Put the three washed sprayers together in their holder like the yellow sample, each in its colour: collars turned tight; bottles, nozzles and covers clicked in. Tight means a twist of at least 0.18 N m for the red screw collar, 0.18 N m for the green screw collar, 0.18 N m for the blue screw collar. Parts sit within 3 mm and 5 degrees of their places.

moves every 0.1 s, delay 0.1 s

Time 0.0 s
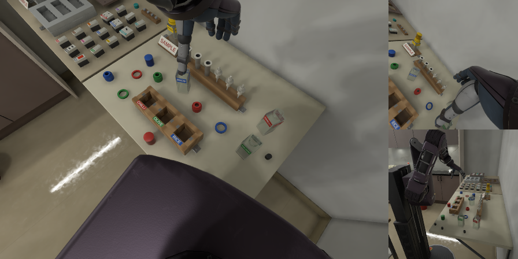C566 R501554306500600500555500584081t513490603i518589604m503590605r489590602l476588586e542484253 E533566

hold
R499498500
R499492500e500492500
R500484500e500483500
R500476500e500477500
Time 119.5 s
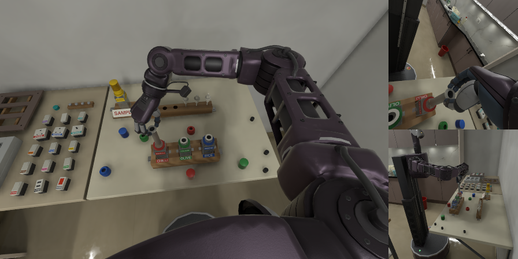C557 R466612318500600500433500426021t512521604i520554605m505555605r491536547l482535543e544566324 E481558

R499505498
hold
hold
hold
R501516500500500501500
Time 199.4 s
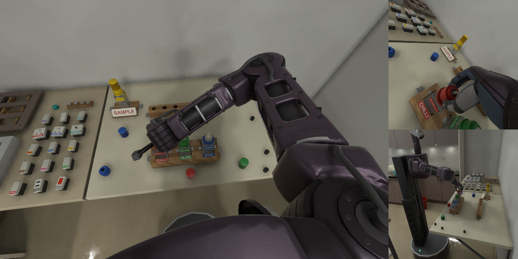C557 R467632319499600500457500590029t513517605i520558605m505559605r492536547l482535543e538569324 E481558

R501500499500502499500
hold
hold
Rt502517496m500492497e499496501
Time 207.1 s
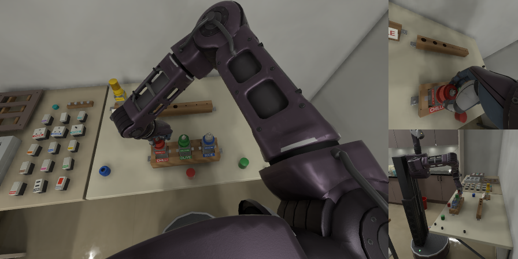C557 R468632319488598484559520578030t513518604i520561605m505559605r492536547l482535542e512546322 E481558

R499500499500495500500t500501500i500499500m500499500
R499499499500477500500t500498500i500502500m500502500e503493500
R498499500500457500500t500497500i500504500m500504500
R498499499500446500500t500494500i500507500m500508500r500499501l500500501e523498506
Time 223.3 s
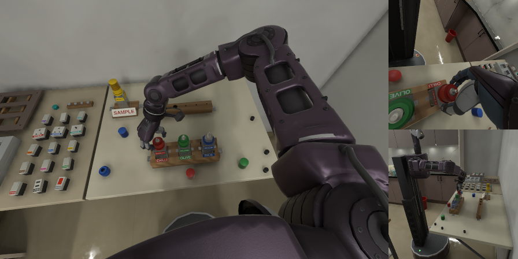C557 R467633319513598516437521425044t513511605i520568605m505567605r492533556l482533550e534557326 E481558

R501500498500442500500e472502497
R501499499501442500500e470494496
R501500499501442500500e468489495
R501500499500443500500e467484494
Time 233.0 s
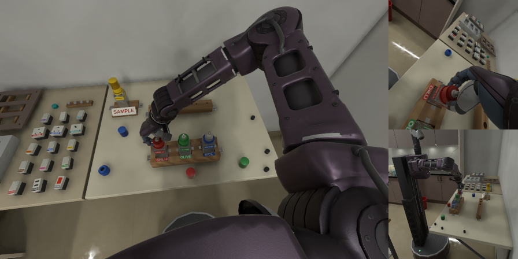C557 R467633319520598498402520507028t506520604i522558605m505561605r492534549l482534544e537549326 E481558

Rt517531487i496485495m500482493r500501499l500501499
hold
R500502499500498499500t518530488i496486495m499483493
R499505498501494499500t518529489m499483494r499501499
R499508498501495499500t518529489m499484494
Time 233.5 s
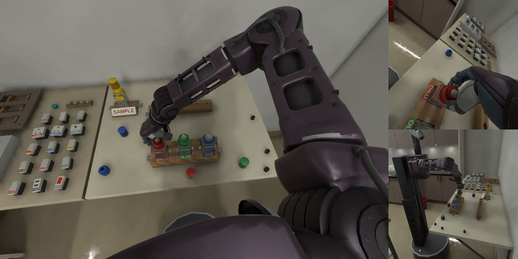C557 R467633319520598499402520504028t508519604i522558605m505561605r492535548l482535543e537549326 E481558

R500510498500498499500i496487496m500485495e495504501
R500512498t517529489m500486496r500501499e497506501
R501513498i496488497m500487497e497507500
Rt504528491i497490498e498507500
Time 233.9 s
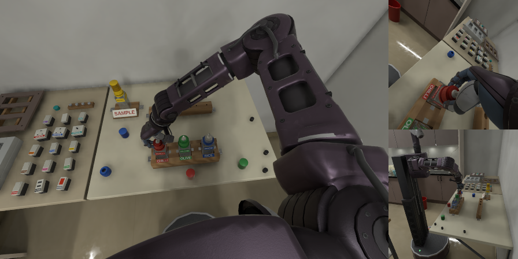C557 R466638319519598500402519500025t520519604i520554603m504558603r491536547l482535543e535553327 E481558

R502509500
R504506501t491521493m501492498
R504503502
R503502502
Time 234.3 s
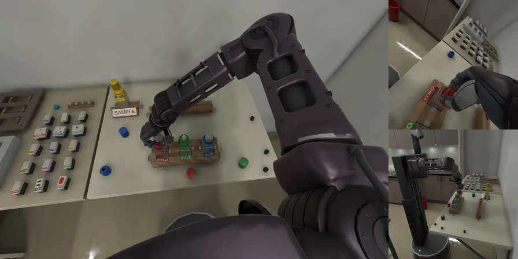C557 R466637318519598500402519500019t523523603i519553603m504557603r491536547l482535543e536552327 E481558

hold
Ri499492498m501489497
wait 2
R501504501t492517494i499494498m501490497
R501504500500499499500t492514496i499496499m501492498
R501504500t491511497i499497500m501494499
R501504500t491509498i499498500m501495499
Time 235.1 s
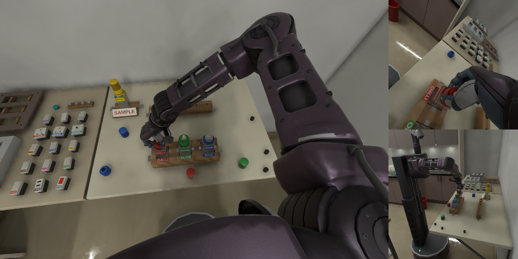C557 R466636318519598500402519501019t524524603i519553604m504558604r491536547l482535543e536552327 E481558

Rt491508498i500499500
Rm500496499
Rt492508498
R500500500500500500500t492507498
Rm501496500
hold
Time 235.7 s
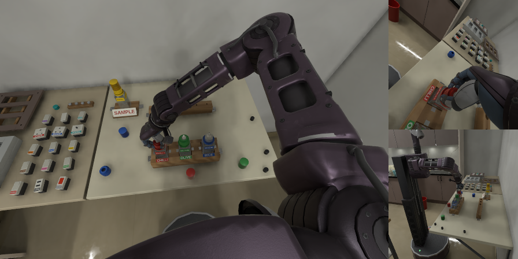C557 R466636318519598500402519501021t523523604i519554604m504558604r491536547l482535543e536552327 E481558

R499501499t495508498i499500500
hold
hold
R499500499500500500500
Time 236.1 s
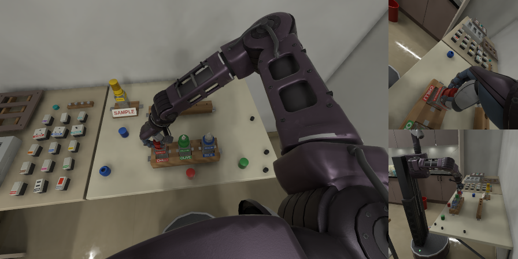C557 R466636318519598500402519501022t521522604i519553604m504558604r491536547l482535543e536552326 E481558

Rt496508498
hold
hold
R499500499500500500500t497508499
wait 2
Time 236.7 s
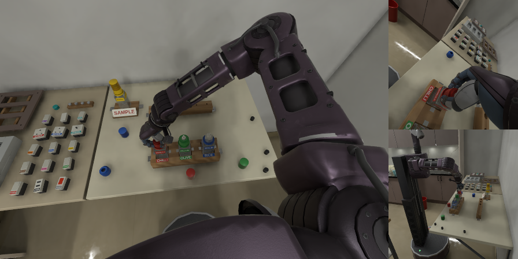C557 R466636318518598500402518501021t521522604i519554604m505559605r491536547l482535543e536552326 E481558

Rt498510498i500496500m500492498
hold
R500502499500500499500t499505499i500498500m500496499
R501505499500499498500t499500500i500501500m500501500
R502506499t499498500i500504500m500503500
R503506499500500498500t499496500i500506500m500506501
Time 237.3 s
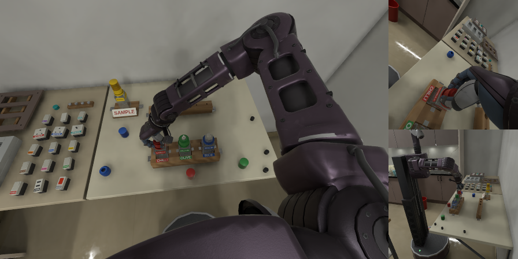C557 R466636318519598500402519501022t522521604i519552604m504558604r491536547l482535543e536552326 E481558

Rt497489500i500514501m500513501r500500501l500500501
R503505500t493485500i500521501m501518501r500497503l501498502
Rt493490500i500523501m501519502r500498505l500499504
Ri500521500m501516501r500499503l500499503
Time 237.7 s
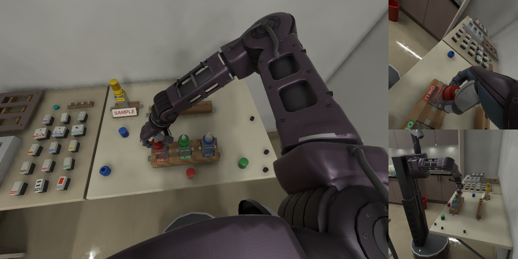C557 R466636318519598500402519501044t518509605i519563604m505568604r492534549l482534544e536552327 E481558

Rt497499500i501520500m501503501r500500502
Rt498500500i501520500m500494500r500500502l500500501
Ri501498500l500500501
R500499499i500490501m500495500r500500502
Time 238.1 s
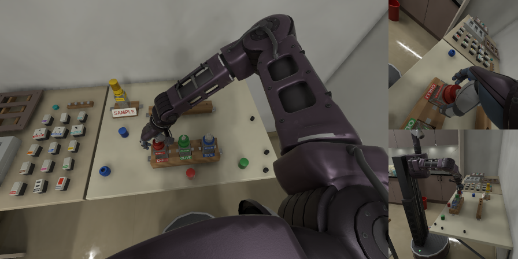C557 R467638318520598500402520501060t513507604i520583604m505575605r492534552l481533547e536552326 E481558

R501499498500500500500m500498500r500500502l501500501
R500499499i500495501l501500501
Ri500498500r500500502l501500501
Rl500500501
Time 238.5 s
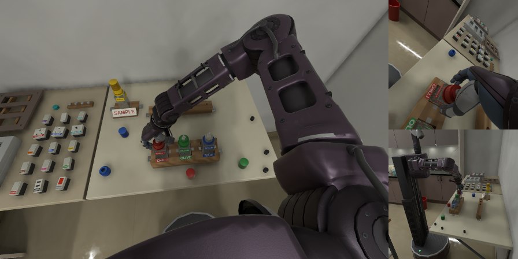C557 R467637318520598500402520501053t513507604i520573605m505572605r492534554l482533548e536552326 E481558

Rl500500501
Rl500500501
hold
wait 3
R500496499500500505500t500501500i500499500
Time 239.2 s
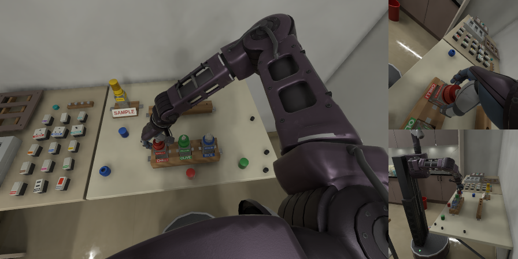C557 R467637318520598500402520501052t513507604i520572605m505572605r492534556l482533550e536552326 E481558

R500493500500500511500t500506500i500497500m500497500r500500499
R501492501500500515500t500503500r500501500
R501494501500500514500t500505500i500497500r500500499
R501496500500500509500t500499500i500499500r500500501
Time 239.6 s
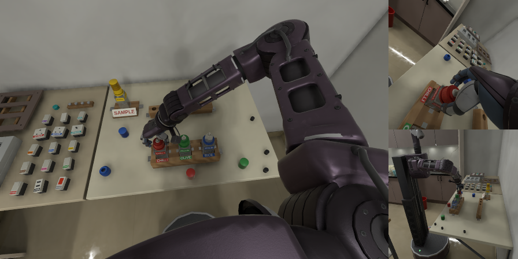C557 R467635318506600500400506501046t513511604i520569605m505570605r492534555l482533550e543554326 E481558

hold
hold
hold
hold
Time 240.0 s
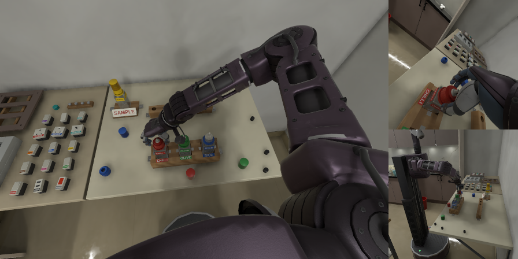C557 R467634319500600500400500501046t513510604i520569605m505569605r492534556l482533550e547556325 E481558

hold
R499500499t500505500i500495500m500495500
hold
R499501499i500495500m500495500
Rt500504500i500495500m500495500
Rt500504500i500496500m500495500
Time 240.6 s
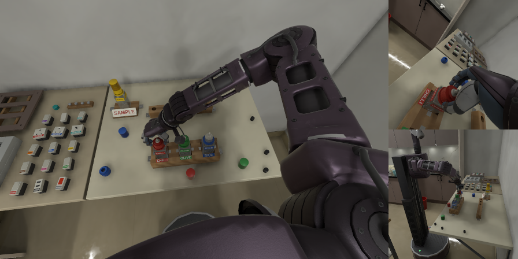C557 R467635319500600500400500501038t513514604i520564605m505564605r492534556l482533550e547557325 E481558

Rt500504500i500496500m500495500
Rt500499500i500496500m500495500
Ri500496500m500500499
Rt500510498m500496498r500500499
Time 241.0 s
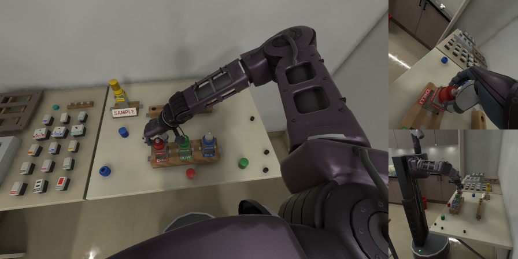C557 R467635319500600500400500501032t513516605i520560605m505560606r492534556l482533550e547557325 E481558

Rt501523494i499494498m500493497r500500497l500500498
Rt502530491i499490497m499488496
Rt502527492i499489497m499487496l501500498
R499499499500499500500i499487496m499485495r500500498l501501498
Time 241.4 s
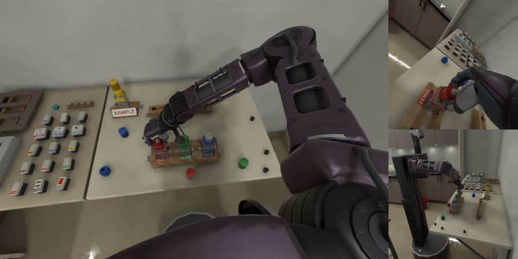C557 R467635319500600500400500501029t513519604i520559605m505560605r492534554l482533548e547557325 E481558

Rr500500498
R499499499500500500500r500500498l500500498
hold
R499500499500500500500i498488497r500500498l500500498
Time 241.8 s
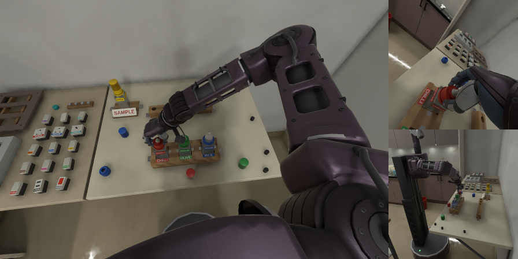C557 R467635319500600500400500500028t513518604i520558605m504559605r492534551l482534546e547556325 E481558

hold
hold
R499495499t503527491r500501498l500501498
R500491499
R500492499
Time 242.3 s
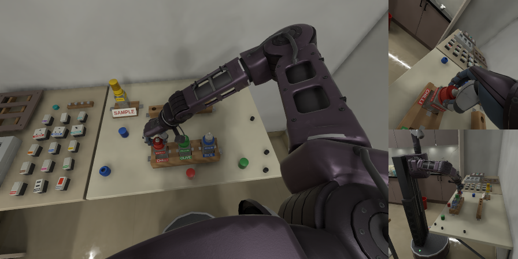C557 R467633319500600500400500500028t513518604i520558605m504559605r492534548l482535543e547555325 E481558

hold
R499502499t502527491r499501499
R499506499
R499509499
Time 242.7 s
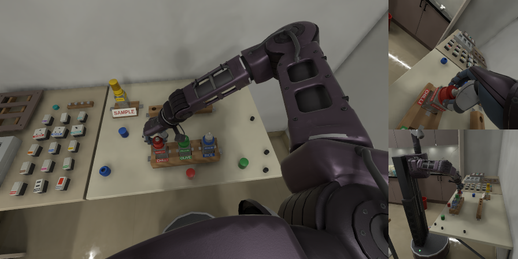C557 R467633319500600499400500500028t513518604i520558605m504559605r492535548l482535543e547555325 E481558

R499509498
R499508498
R500510499
R500512500
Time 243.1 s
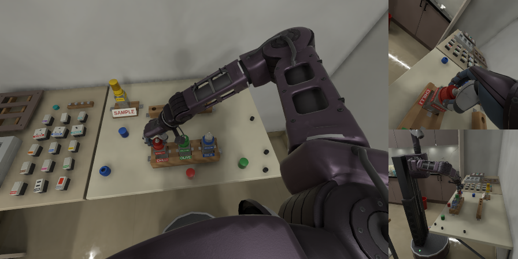C557 R466635319500600500400500500028t513519604i520558605m504559605r491535547l482535543e546557326 E481558

R500513500
R500511500
Rm500488497r500501499
R500507501
R501504500
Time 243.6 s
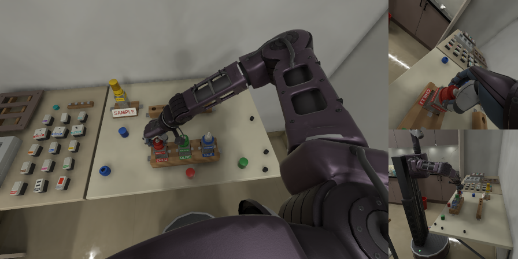C557 R466636319499600500400499500027t514517604i520557605m504558604r491536547l482535543e546558326 E481558

R500504500
hold
hold
R501504500t501526492i499490497m501489496
R502503500500499499500t501522494i499492498m501491497
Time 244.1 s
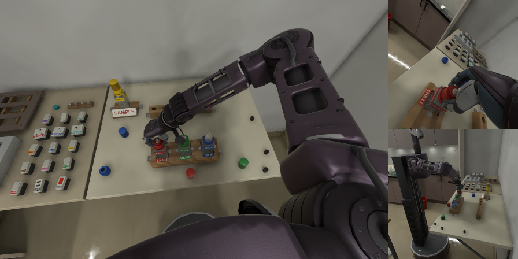C557 R466636319500600500400500500028t514517604i520557605m504558604r491536547l482535543e546558325 E481558

Rt500519495i499493498m501492498
Rt500517496i499494498m500493498
Rt499515497i499494499
R501503499t499514497i499494499m500493499
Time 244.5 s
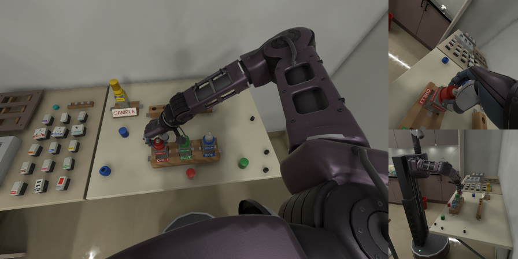C557 R467636319500600500400500499029t514518604i520559605m505559605r491536547l482535543e547557325 E481558

Rt499513497i499494499m500493499
R499500499500500500500
hold
hold
hold
R499499499500500500500
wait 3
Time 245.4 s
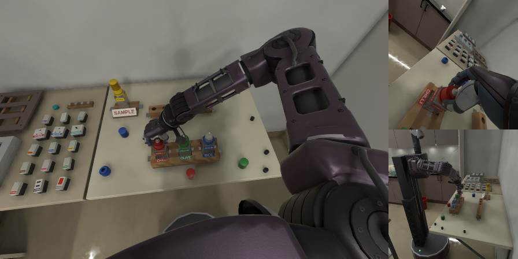C557 R467635319499600500400499499029t514517604i520558605m505559605r491536547l482535543e547557325 E481558

R500502499500499499500t500509498i500496499m500495498
R501504499t500503500i500499500m500498500
R502504499t500499500i500501500m500501500
R502504499500501499500t500497500i500504500m500504500
R501503499t500495500i500506500m500506500r500500501
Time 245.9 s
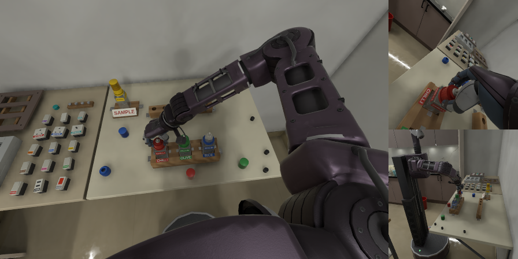C557 R467636319499600500400499498031t515517605i520559605m505560605r491536547l482535543e547557325 E481558

R500501499t499494500i500508500m500507500l500499501
Rm500507500r500498505l500498504
Rt499498500i500503500m500503500r500499503l500499503
Rt499500500r500499506l501499505
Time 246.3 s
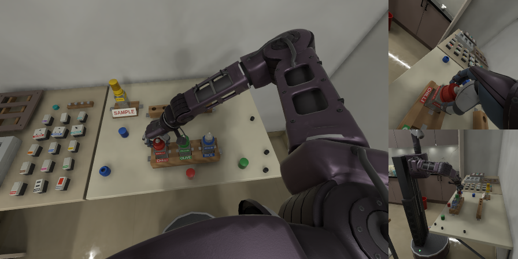C557 R467637319500600500400500499045t514511605i520568605m505569605r491535550l482533545e547558325 E481558

R499491499t499496500i500503500m500503500r500499504
R499476499r500499504l501500503
R492465497r500500502
R479462492500499500500r500500501l500500501
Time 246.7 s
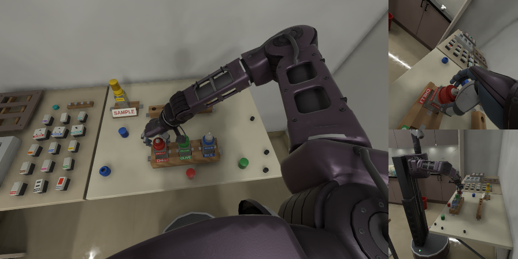C557 R467633319500600500400500499050t513508605i520570605m505571605r491534554l482533549e548555325 E481558

R464474488l500500501
R451494485500498499500e455499503
R446513484e447513501
R445521484500499500500e444520497
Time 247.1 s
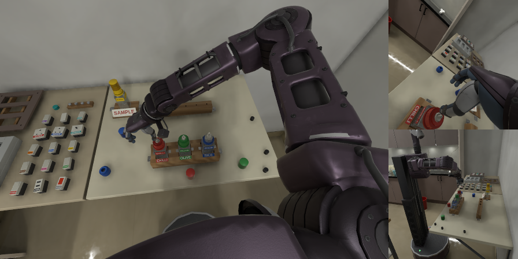C557 R455623315500600500400500498052t513507605i520571605m505572605r491534555l482533550e537549326 E481558

R446524484
R447524484501499501500
R447525485
R448528485501499501500
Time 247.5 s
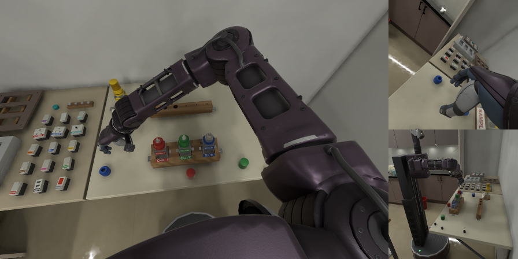C557 R434632309501600500400501496052t513507605i520571605m505572605r491534555l482533550e515558323 E481558

R452534486e460545475
R460541488501499501500e471557471
R473545492e481559470
R486544496e490550472
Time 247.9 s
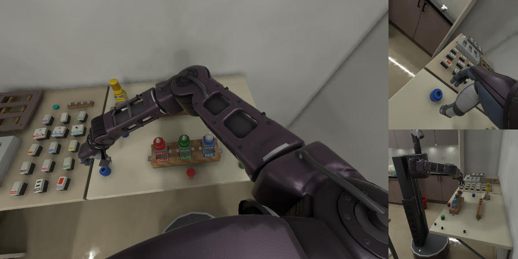C557 R413647304500600500400500495052t513507605i520571605m505572605r491534555l482533550e497580311 E481558

R496534499501500500500e497535480
R501518500
R501505500
hold
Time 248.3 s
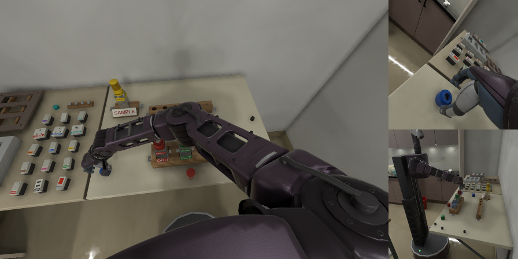C557 R411658303501600500400501494052t513507605i520571605m505572605r491534555l482533550e495589306 E481558

hold
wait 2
R500501500
hold
hold
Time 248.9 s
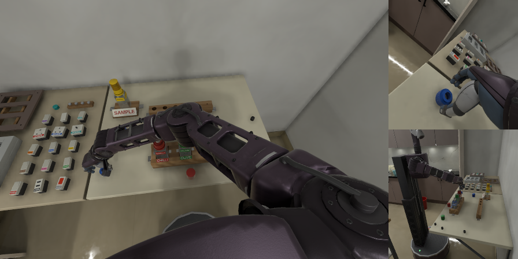C557 R411658304500600501400500495052t513507605i520571605m505572605r491534555l482533550e495589306 E481558

hold
R501507499t500505500i500495500m500495500e501509495
R501515500e501516490
R501517499t500505500i500495500e500517488
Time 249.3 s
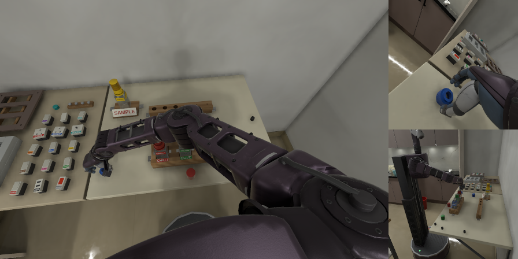C557 R411660304500600500400500495048t513509605i520569605m505570605r491534555l482533550e496590305 E481558

R500512499t500504500i500495500m500495500e499512490
R500507499500499500500t500504500i500495500e500508494
Rt500504500i500495500m500496500e500505496
Rt500504500i500495500m500496500
